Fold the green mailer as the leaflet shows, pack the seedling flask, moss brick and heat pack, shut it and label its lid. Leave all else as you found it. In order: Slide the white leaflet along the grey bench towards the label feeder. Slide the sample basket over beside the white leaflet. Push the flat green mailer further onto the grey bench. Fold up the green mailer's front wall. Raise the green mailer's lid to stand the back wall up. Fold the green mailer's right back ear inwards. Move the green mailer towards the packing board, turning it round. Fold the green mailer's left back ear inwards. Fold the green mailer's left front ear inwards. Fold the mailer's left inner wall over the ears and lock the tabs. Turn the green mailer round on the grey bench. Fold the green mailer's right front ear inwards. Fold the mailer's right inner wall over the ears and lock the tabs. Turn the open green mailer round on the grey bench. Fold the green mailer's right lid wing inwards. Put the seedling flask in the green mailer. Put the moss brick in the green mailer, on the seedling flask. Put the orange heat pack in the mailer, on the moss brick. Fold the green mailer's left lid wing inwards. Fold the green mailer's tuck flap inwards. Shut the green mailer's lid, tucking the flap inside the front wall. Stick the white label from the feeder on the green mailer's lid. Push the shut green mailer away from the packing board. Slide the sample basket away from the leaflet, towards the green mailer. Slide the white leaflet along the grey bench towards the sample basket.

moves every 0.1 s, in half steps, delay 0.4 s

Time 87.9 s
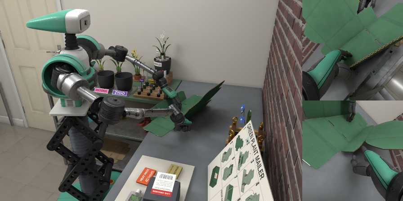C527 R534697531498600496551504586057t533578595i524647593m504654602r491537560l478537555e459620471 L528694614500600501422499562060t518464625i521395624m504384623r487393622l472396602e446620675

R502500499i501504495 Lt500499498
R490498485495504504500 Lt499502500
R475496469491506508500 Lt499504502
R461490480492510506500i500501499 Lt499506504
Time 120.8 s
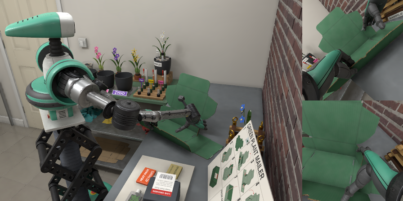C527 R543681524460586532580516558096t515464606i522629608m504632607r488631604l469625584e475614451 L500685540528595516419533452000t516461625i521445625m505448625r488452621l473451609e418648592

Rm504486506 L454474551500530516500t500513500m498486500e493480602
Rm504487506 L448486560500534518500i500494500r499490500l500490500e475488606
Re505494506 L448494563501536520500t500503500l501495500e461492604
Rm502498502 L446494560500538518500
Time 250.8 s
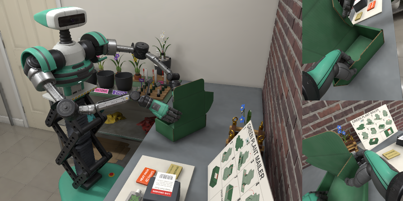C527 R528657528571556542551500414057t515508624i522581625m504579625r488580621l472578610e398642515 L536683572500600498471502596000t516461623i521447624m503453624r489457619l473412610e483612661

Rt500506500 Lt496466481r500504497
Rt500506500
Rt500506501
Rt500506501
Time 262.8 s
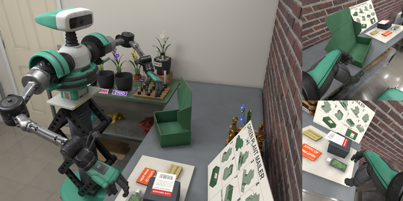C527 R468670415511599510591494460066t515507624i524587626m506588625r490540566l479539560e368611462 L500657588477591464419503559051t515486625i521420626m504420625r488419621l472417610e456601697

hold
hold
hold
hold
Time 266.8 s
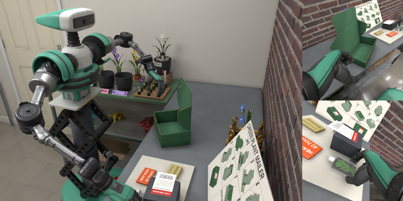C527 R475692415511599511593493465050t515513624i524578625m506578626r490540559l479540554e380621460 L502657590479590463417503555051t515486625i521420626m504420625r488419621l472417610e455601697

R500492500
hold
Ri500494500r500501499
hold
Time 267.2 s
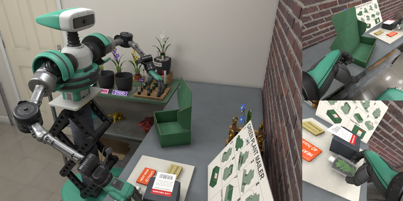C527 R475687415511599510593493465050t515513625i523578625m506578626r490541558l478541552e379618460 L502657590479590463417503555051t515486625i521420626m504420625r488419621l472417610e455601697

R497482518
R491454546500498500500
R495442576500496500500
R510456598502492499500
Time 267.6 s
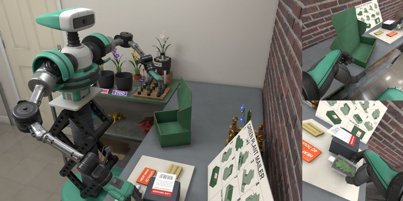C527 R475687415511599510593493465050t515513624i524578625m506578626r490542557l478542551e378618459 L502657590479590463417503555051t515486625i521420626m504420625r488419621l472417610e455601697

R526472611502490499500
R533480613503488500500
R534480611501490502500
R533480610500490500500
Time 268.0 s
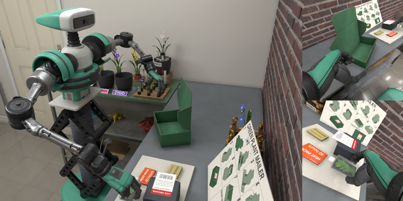C527 R474680422511599510594493466050t515513624i524578626m506578626r490542556l478542551e372612458 L502657590479590463417503555051t515486625i521420626m504420625r488419621l472417610e455601697

R531478611502490499500
R531478611502488499500e523508499
R531480611503490500500t502513499i499494499r499501500
R533480610501490502500
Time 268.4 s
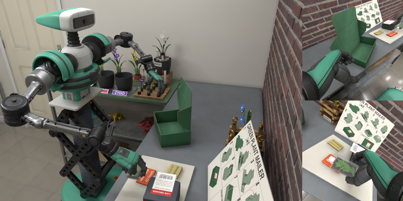C527 R480675445510599511596493473050t515513624i524578626m506578626r490542556l478542551e370610458 L502657590479590463417503555051t515486625i521420626m504420625r488419621l472417610e455601697

R533482610501490502500
R533478610500488500500
R531480611502490499500
R530480610502490499500
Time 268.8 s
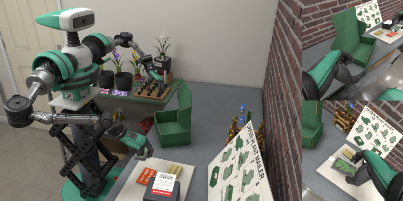C527 R486671467510599512598493479050t515513624i524578626m506578626r490542556l478542551e374612458 L502657590479590463417504555051t515486625i521420626m504420625r488419621l472417610e455601697

R533482610500490500500e567528515
R539484608500490500500
R548492606500490500500
R557498601500490500500
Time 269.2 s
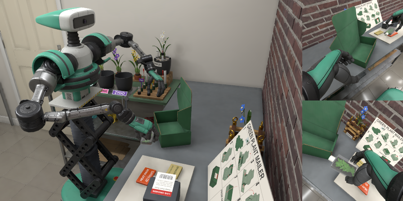C527 R492667489509599513599493486050t516513624i524578625m506578626r489543556l478542551e383618460 L502657590479590463417503555051t515486625i521420626m504420625r488419621l472417610e455601697

R564506595500490500500
R572512588502490499500
R574520584502490499500
R577522582500492500500e583512564
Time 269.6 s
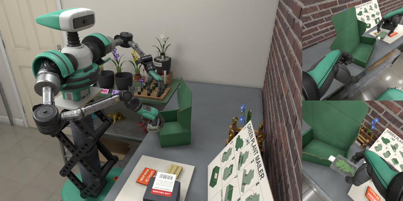C527 R500664511508599513600493493050t516513624i524578625m506578626r489543556l478542551e398625464 L502657590479590463417503555051t515486625i521420626m504420625r488419621l472417610e455601697

R563542567499494498500e564512559
R543572543499496498500t500513498m500494498e532522546
R518600519e505534532
R504606502
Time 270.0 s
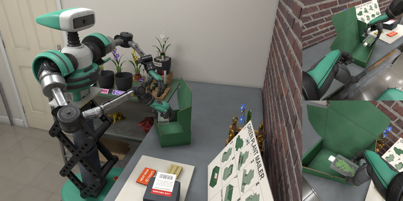C527 R512666527507599514600493499050t516513624i524578625m506578626r489543556l478542551e416631475 L502657590479590463417503555051t515486625i521420626m504420625r488419621l472417610e455601697

R499588496
R499562496
R499534498
hold
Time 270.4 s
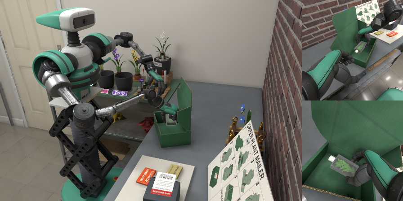C527 R523679540505599514600494504050t516513624i524578625m506577625r489543556l478542551e425635485 L502657590479590463417503555051t515486625i521420626m504420625r488419621l472417610e455601697

hold
hold
hold
hold
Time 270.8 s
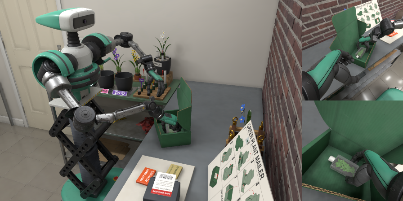C527 R524693540506599514600493504050t516513624i524578625m507577625r489543556l478542551e423639488 L502657590479590463417503555051t515486625i521420626m504420625r488419621l472417610e455601697

hold
Rt500506500i500497500m500497500
Rt501500500i500499500m500499500
R500500500t500499500i500501500m500501500
Rt500499500i500502500m500502500
Rt500499500i500503500m500503500
Rt500498500i500503500m500503500
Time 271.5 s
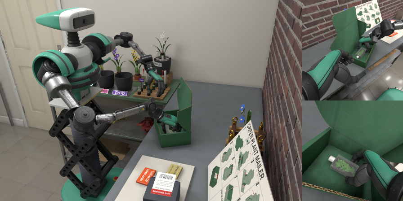C527 R523693539506599514600493503051t516513624i524578626m507578625r489543556l478542551e423640488 L502657590479590463417503555051t515486625i521420626m504420625r488419621l472417610e455601697

Rt500495500i500506500m500506500r500498503l500499503
Rt499496500r500499503
Rt499498500m500504500r500498507l501498506
Rl501499503
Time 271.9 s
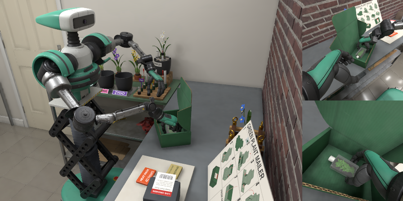C527 R523694539506599514600493503054t516511624i524580626m507580625r489543556l478542551e423640488 L502657590479590463417503555051t515486625i521420626m504420625r488419621l472417610e455601697

Rr500500504
Rr500500502l500500502
Rr500500502
hold
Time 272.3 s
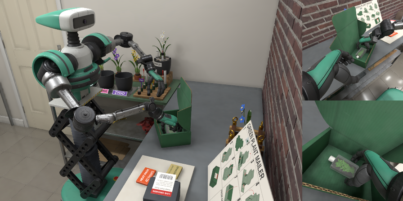C527 R523694539506599514600493503064t515507624i524586626m507586625r490541562l478540555e423640488 L502657590479590463417503555051t515486625i521420626m504420625r488419621l472417610e455601697

Rl501500502
R500492500t500497500i500503500m500503500
R500458500t500494500i500507500m500507500
R500418500i500506500r500500501
R496392495
R486392486498502501500e502460467
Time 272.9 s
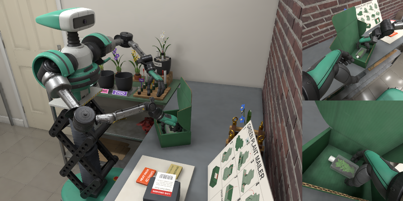C527 R523694539506599514600493503064t515507624i524586626m507586625r490541565l478539559e423640488 L502657590479590463417503555051t515486625i521420626m504420625r488419621l472417610e455601697

R467412460497508503500e482462456
R448438434497514503500e459470446
R447462409497520505500
R458482395495522507500
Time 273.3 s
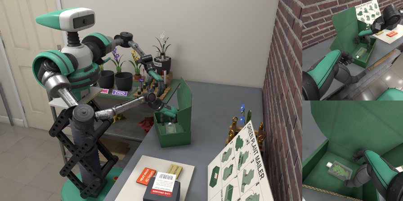C527 R523680539507599514600493503076t515502624i524592626m507593625r490541566l479539559e424636485 L502657590479590463417503555051t515486625i521420626m504420625r488419621l472417610e455601697

R481500389495520507500
R500512386495520504500
R513520383495520504500
R516522384494518505500
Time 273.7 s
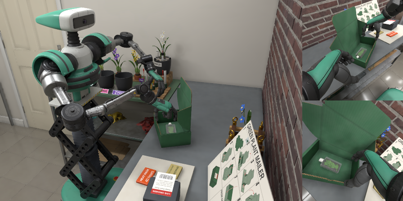C527 R514665525506599511600495493077t515501624i524593626m507593625r490541566l479539560e417629475 L502657590479590463417504555051t515486625i521420626m504420625r488419621l472417610e455601697

R516522386494518505500e495488491
R516520386494520502500e499488493
R516522386494520502500e502490496
R516522386495518504500
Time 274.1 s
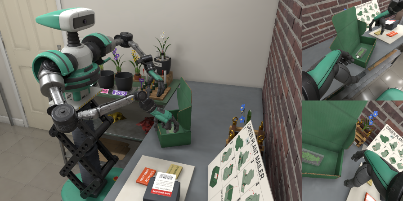C527 R514668502504600507598497479077t515501624i524593626m507593625r490541566l479539560e410627470 L502657590479590463417503555051t515486625i521420626m504420625r488419621l472417610e455601697

R516522386495518504500
R515520395494518502500
R508512431496512501500
R504504473
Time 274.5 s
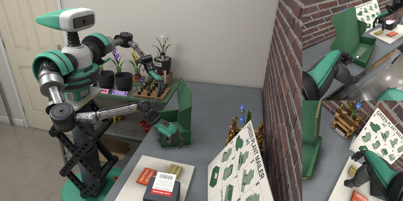C527 R517673478502600503594499466077t515501624i524593626m507593625r490541566l479539560e409625469 L502657590479590463417504555051t515486625i521420626m504420625r488419621l472417610e455601697

hold
hold
hold
hold
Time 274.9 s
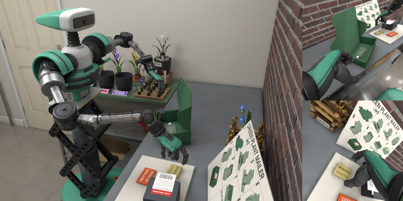C527 R520676461500600501591500458077t515501624i524593626m507593625r490541566l479539560e412624470 L502657590479590463417503555051t515486625i521420626m504420625r488419621l472417610e455601697

R500532497
R499562496
R497576497500498500500
R499562498
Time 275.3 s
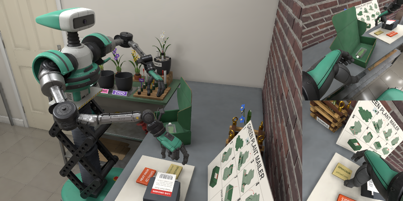C527 R520676461500600500590500457077t515501624i524593626m507593625r490541566l479539560e412624470 L502657590479590463417503555051t515486625i521420626m504420625r488419621l472417610e455601697

R500548500
R500530500
R500516500
hold
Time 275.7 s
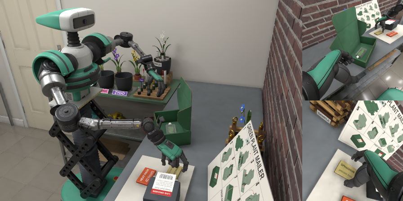C527 R520687460500600500591500458077t515501624i524593626m507593625r490541566l479539560e413628472 L502657590479590463417503555051t515486625i521420626m504420625r488419621l472417610e455601697

hold
hold
hold
hold
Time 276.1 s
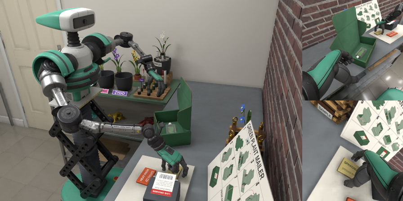C527 R520693460500600500591500458077t515501624i524593626m507593625r490541566l479539560e414630474 L502657590479590463417503555051t515486625i521420626m504420625r488419621l472417610e455601697

R500498500
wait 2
R500498500t500505500i500496500m500495500
hold
Rt500505500i500496500m500495500
Rt500505500i500496500m500495500
Rt500505500i500496500m500495500
Rt500504500i500496500m500495500
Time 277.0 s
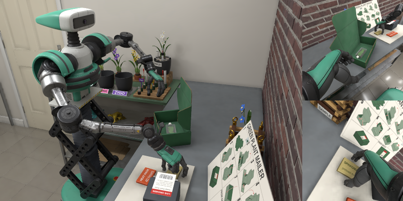C527 R520693460500600500591500458072t515503624i524591626m507590625r490541566l479539560e414630474 L502657590479590463417503555051t515486625i521420626m504420625r488419621l472417610e455601697

Rt500504500i500496500m500495500
Rt500504500i500495500m500495500
Rt500504500i500495500m500495500
Rt500499500i500495500m500498500
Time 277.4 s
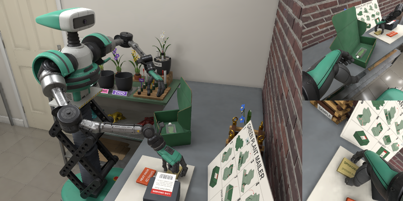C527 R520693460500600500591500458061t515509624i524586626m507584625r490541566l479539560e414630474 L502657590479590463417503555051t515486625i521420626m504420625r488419621l472417610e455601697

Ri500495500m499500500
Rt500503500i500499500m500498500
Rt500509499i500499499m500496499r500500498l500500499
Rt501514499i499497500m500494499r500500497l500500497
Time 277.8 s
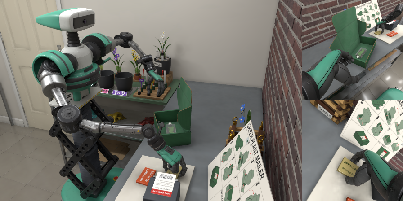C527 R520693460500600500591500458053t515512624i524580626m507579626r490541566l479539560e414630474 L502657590479590463417503555051t515486625i521420626m504420625r488419621l472417610e455601697

Ri499495500l501500497
Rt501513499i499493500m500493499r500500497
Rt500512499i500493499r500500497l501501498
Rm500493498l501500498
Ri500494499r500500497l500500498
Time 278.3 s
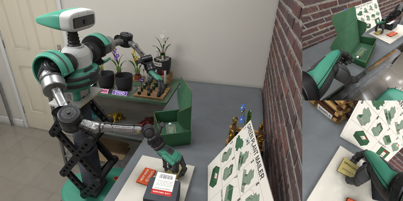C527 R520693460500600500591500458051t515513624i524579625m506579625r490541565l478539558e414630474 L502657590479590463417503555051t515486625i521420626m504420625r488419621l472417610e455601697

R498494501l500500498
R494466508
R490436519t501513499r500501497l500501498e484476477
R483420545500496500500
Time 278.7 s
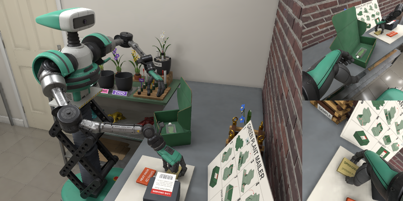C527 R520693460500600500591500458050t515513624i524578625m506578625r490540561l479540555e414630474 L502657590479590463417503555051t515486625i521420626m504420625r488419621l472417610e455601697

R474426573501492502500
R472440595501488502500r500501498l500501499
R472454605501486502500
R473462610500484500500
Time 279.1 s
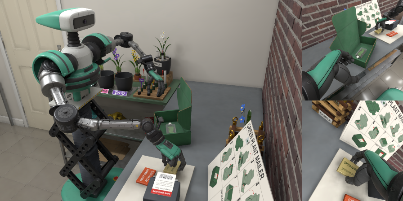C527 R519685463501600500591499458051t515513624i524578625m506578625r490541558l478540553e412628471 L502657590479590463417503555051t515486625i521420626m504420625r488419621l472417610e455601697

R475464611501482502500
R480466615501482502500e512498505
R485470618501482502500e524498511
R494476619500482500500
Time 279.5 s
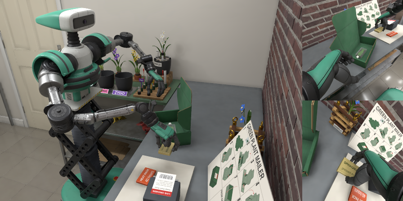C527 R513673481501600500594499466051t515513625i524578625m506578625r490542556l478542551e407626468 L502657590479590463417503555051t515486625i521420626m504420625r488419621l472417610e455601697

R504484618501480502500
R518490617501480502500
R531498614500480500500
R545510608500480500500
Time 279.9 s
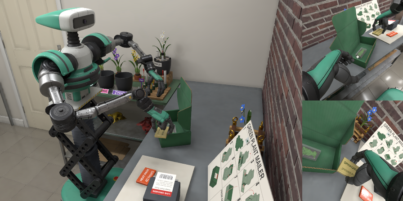C527 R509667501501600500597499476051t515513625i524578625m506578625r490542556l478542551e409626469 L502657590479590463417504555051t515486625i521420626m504420625r488419621l472417610e455601697

R554524601500480500500e566506562
R554542585500482500500
R546562566500486500500
R526584538502492499500
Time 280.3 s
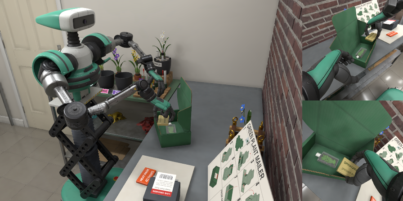C527 R513665528500600500600500491051t515513625i524578625m506578625r490542556l478542551e420628476 L502657590479590463417503555051t515486625i521420626m504420625r488419621l472417610e455601697

R510594512
R500580497
R497550497
R499524498
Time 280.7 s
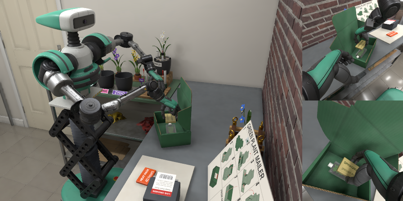C527 R523675544499600500600501503051t515513625i524578625m506578625r490542556l478542551e431630489 L502657590479590463417503555051t515486625i521420626m504420625r488419621l472417610e455601697

hold
hold
hold
hold
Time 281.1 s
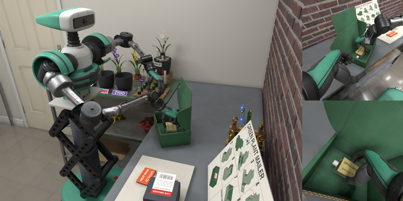C527 R523689545500600501600500503051t515513625i524578625m506578625r490542556l478542551e430636493 L502657590479590463417503555051t515486625i521420626m504420625r488419621l472417610e455601697

Rt501506500i500497500m500497500
Rt500499500i500499500m500499500
Ri500501500m500501500
Rt500499500i500502500m500502500
Rt500499500i500503500m500503500
Rt500498500i500503500m500503500
Rt500497500i500505500m500505500r500500503l501498502
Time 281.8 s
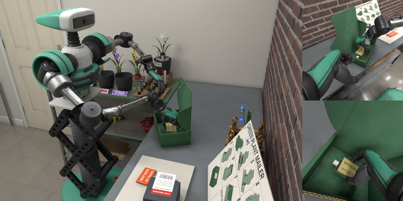C527 R524689545500600501600500503053t515511625i524579626m506578625r490542556l478542551e430637493 L502657590479590463417503555051t515486625i521420626m504420625r488419621l472417610e455601697

Rt500498500r500499503l501498503
Rr500498507l500498505
Rr500499505l500499504
Rr500500504
Rr500500502l501500502
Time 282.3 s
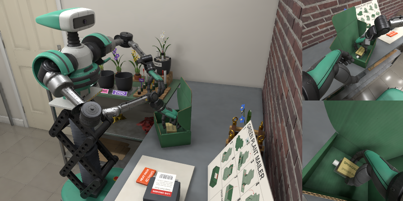C527 R524689544500600501600500503060t515508625i524584626m506584625r490542558l478540552e430637493 L502657590479590463417503555051t515486625i521420626m504420625r488419621l472417610e455601697

Rr500500502
Rr500500502l500500502
hold
R500492500t500497500i500503500m500504500
R500460500t500492500i500508500m500508500
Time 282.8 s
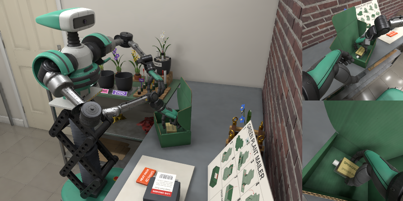C527 R524689544500600501600500503062t515508625i524585625m507585625r490540564l479539558e430637493 L502657590479590463417503555051t515486625i521420626m504420625r488419621l472417610e455601697

R497424497t500493500e509470482
R488410482500502500500e500464469
R472420463498506501500e486470457
R454452437498510501500e460484445
R440480417500514500500e440494436
